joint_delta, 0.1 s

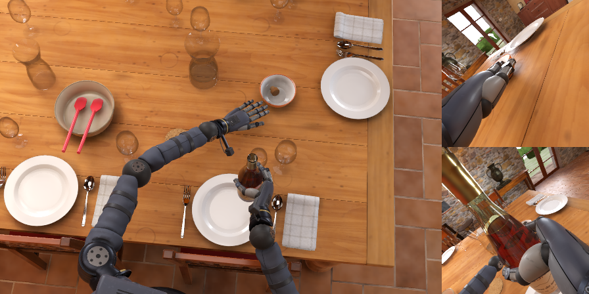R joints 81 18 -66 96 -129 45 -73, 585 155 353, -1 93 -38, 100 1 0, 63, tips 14 12 124, 20 94 127, 4 84 126, -14 89 122, -28 92 108. L joints 71 36 -89 40 92 -14 -6, 796 376 18, 36 -2 -93, -93 10 -36, 28, tips 55 -104 74, 27 -143 97, 4 -150 106, -18 -145 97, -40 -123 85. Torso joints 626. Camera 166 -231 2056, 23 28 -93, 77 -64 0

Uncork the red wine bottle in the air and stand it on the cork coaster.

R478505493511476491505485t508556479i501482502m501481496r501491499l500500500 L497499498500500505501501t500500500i500500500m500497496r500500500l500500500 T522
